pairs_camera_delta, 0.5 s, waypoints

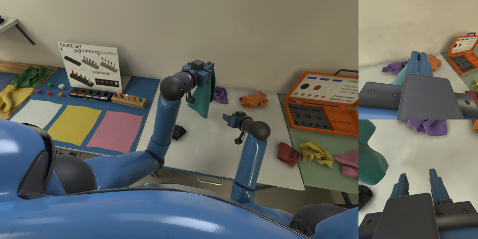R 268 -16 725, -15 -27 95, 99 -4 15, 42. L 120 -210 535, 63 -52 57, 77 49 -41, 5. Base. Head 10 58. Camera 1554, 0 -53 -85

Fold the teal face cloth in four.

R: position x=-5 y=-28 z=+0 rotation rx=+8.1 ry=-8.4 rz=-13.5 | L: position x=+0 y=+0 z=+0 grip=+2 | base forward=+0 left=+0 turn_left=+0.0 | head pan=+0.1 tilt=+0.0
